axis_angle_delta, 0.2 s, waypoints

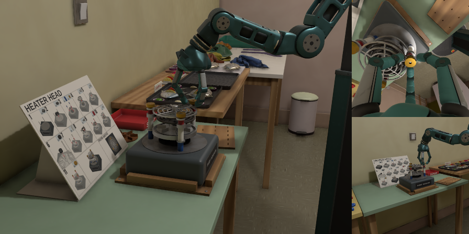R 467 -317 206, 0 0 -100, -66 75 0, 33, tips 0 -25 152, 21 12 152, -21 12 153. Base. Camera 1352 446 517, -69 -65 -30, -69 73 1

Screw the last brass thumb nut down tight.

position: -0.1 0.0 0.0; rotation: 0.00 0.00 -1.00 1.3; gripper: 2.3; thumb: 0.0 0.5 0.0; index: -0.4 -0.3 0.0; middle: 0.5 -0.3 0.0
base: 0.0 0.0 0.0
